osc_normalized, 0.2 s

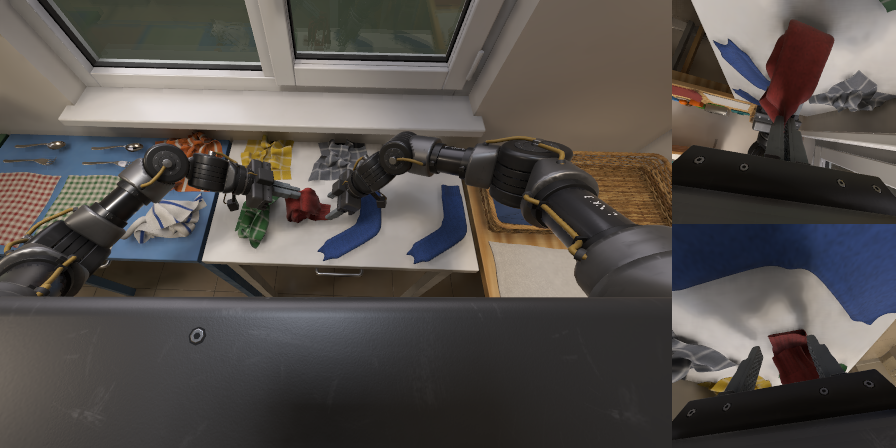R 512 15 834, 4 53 -85, -100 6 0, 62. L 493 108 936, 12 -81 -57, 99 14 1, 3. Base. Head 0 64. Camera 112 0 1538, 43 0 -90, 0 -100 0

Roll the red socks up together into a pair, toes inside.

[-0.002, -0.054, 0.012, 0.000, 0.000, 0.000, -0.31, -0.006, -0.060, 0.038, 0.000, 0.000, 0.000, 0.93, 0.000, 0.000, 0.000, 0.000, 0.000]
